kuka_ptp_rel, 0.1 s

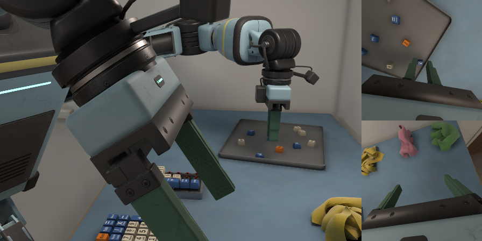R joints -23 146 61 80 -71 55 18, 690 -207 210, 52 22 -82, 39 -92 1, 110. L joints 142 64 -108 92 -81 89 54, 527 426 69, 0 -1 -100, 46 -89 1, 25. Torso joints 341. Base. Camera 805 -443 363, -50 82 -28, 85 52 1

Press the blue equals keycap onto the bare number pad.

R: PTP_REL {A1 0.04, A2 -0.02, A3 -0.01, A4 0.06, A5 -0.02, A6 0.00, A7 0.04}
L: PTP_REL {A1 -1.16, A2 0.11, A3 0.27, A4 -4.33, A5 -0.23, A6 -0.25, A7 -4.23}
